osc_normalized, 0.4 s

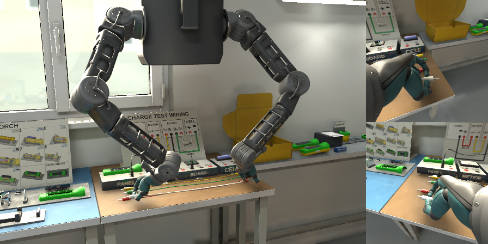R 152 -242 22, -2 -52 -85, -100 3 1, 0, tips 18 42 104, 18 65 106, 7 45 63, -10 43 56. L 140 275 22, 0 52 -86, 100 0 0, 0, tips 17 -35 106, 24 -56 107, 6 -45 62, -10 -44 55. Base. Camera 1320 -422 543, -93 30 -19, 31 95 -2

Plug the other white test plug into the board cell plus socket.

[-0.005, 0.019, 0.098, 0.000, 0.000, 0.000, 1.00, 0.000, 0.000, 0.000, 0.000, 0.000, 0.000, 0.000, 0.000, 0.000, 0.000, 0.000, 0.000, -0.001, -0.017, 0.099, 0.000, 0.000, 0.000, 1.00, 0.002, -0.001, -0.001, -0.004, -0.003, 0.006, 0.000, 0.000, 0.000, 0.000, 0.000, 0.000, 0.000, 0.000, 0.000]
